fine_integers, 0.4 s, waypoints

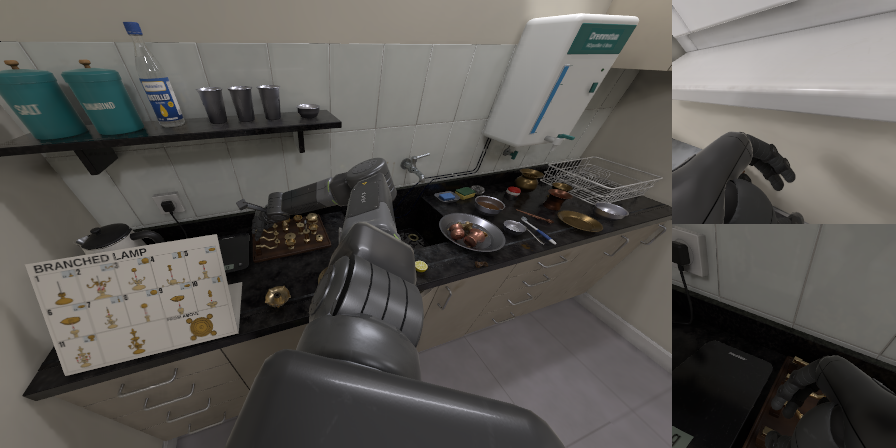R 438 -639 121, 36 20 -91, 53 -85 2, 20, tips 15 30 124, 24 65 126, 6 64 125, -10 40 66, -21 39 59. L 269 648 256, 27 -7 -96, -27 -96 0, 30, tips 14 -24 124, 24 -69 126, 6 -69 126, -10 -40 66, -22 -39 59. Base. Head -77 38. Camera 9 -85 666, 18 -77 -62, -97 -22 0
43831,-63898,12098,-28619,-8267,-6262,1966,1515,2963,12443,2393,6454,12555,618,6406,12542,-974,4047,6583,-2098,3934,5926,26940,64796,25616,30467,-4144,4280,2962,1441,-2428,12427,2404,-6889,12559,602,-6891,12561,-972,-3993,6587,-2158,-3935,5949,0,0,0,-13458,6632

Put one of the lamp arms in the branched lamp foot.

44132,-64561,10302,-28596,-7716,-6393,1967,1524,2943,12447,2354,6499,12583,617,6421,12548,-1008,4055,6642,-2155,3944,6000,26921,64824,25607,30470,-4141,4284,2988,1442,-2362,12431,2402,-6894,12558,604,-6887,12564,-972,-3990,6549,-2142,-3944,5951,0,6,1,-13431,6632
